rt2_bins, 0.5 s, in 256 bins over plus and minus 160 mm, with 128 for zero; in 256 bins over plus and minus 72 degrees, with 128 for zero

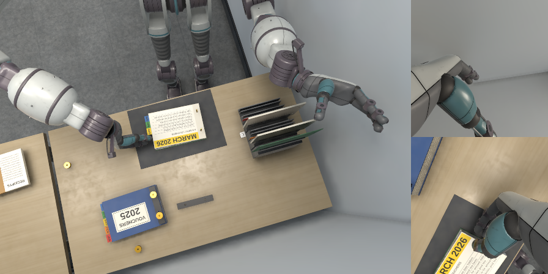R 466 -187 54, -4 79 -61, 4 -61 -79, 14, tips 21 41 153, 30 76 155, 6 75 154. L 574 371 523, 81 -17 56, -22 -97 2, 119, tips 21 14 152, 30 -130 154, 6 -130 154. Base. Camera 703 12 1189, -19 3 -98, 13 99 1

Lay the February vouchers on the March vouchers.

0 135 154 148 147 108 136 248 128 131 128 128 125 127 128 127 128 128 128 128 128 128 128 0 128 128 128 128 128 128 128 128 128 128 128 128
